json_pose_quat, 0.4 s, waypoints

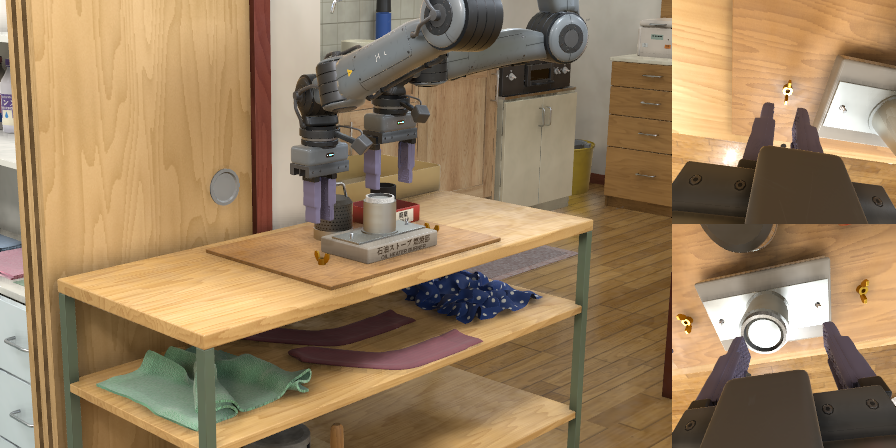R 160 67 136, 0 0 -100, -3 -100 0, 78. L 167 244 99, 0 0 -100, -4 -100 0, 22. Base. Camera -1145 1604 547, 66 -71 -24, -73 -68 0
{"right": {"position": [0.160, 0.067, 0.136], "rotation": [0.002, -1.000, 0.015, -0.001], "gripper": 0.078}, "left": {"position": [0.167, 0.244, 0.099], "rotation": [0.000, -1.000, 0.019, 0.000], "gripper": 0.022}, "base": [0.000, 0.000, 0.000]}

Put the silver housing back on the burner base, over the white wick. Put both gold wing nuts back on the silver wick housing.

{"right": {"position": [0.156, -0.030, 0.126], "rotation": [-0.001, -1.000, 0.016, -0.001]}, "left": {"position": [0.166, 0.240, 0.084], "rotation": [0.000, -1.000, 0.018, 0.000]}}
